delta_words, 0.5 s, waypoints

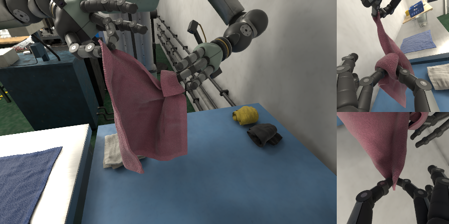R -117 97 312, 65 24 -72, 73 -48 49, 0, tips 0 -8 145, 23 78 145, 0 10 148, -23 78 145. L 8 197 369, -78 25 -58, -37 56 74, 1, tips 0 11 146, 23 -78 145, 0 -8 148, -23 -83 143. Base. Camera 1378, -1 62 78, 100 2 0

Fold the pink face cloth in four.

R right 7 up 11 near 2 tipnear 13 ccw 2 tipleft 14t500526485i500500500m500461475r500500500 L left 8 down 6 near 3 ccw 1 close 1t500474486m500538474r500495496 B500500500
